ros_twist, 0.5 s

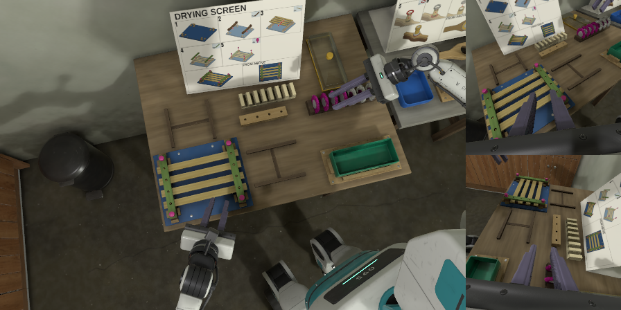R 546 -284 975, 25 68 -69, 94 -34 0, 30. L 471 189 977, 52 -52 -68, -71 -71 0, 29. Base. Camera 366 203 1921, 21 -13 -97, -54 -84 -1

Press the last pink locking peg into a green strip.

right_twist: {linear: {x: 0.000, y: 0.000, z: 0.000}, angular: {x: 0.00, y: 0.00, z: 0.00}}
right_gripper: {position: 0.030}
left_twist: {linear: {x: 0.001, y: 0.002, z: -0.002}, angular: {x: 0.00, y: 0.00, z: 0.00}}
left_gripper: {position: 0.029}
cmd_vel: {linear: {x: 0.000, y: 0.000}, angular: {z: 0.000}}
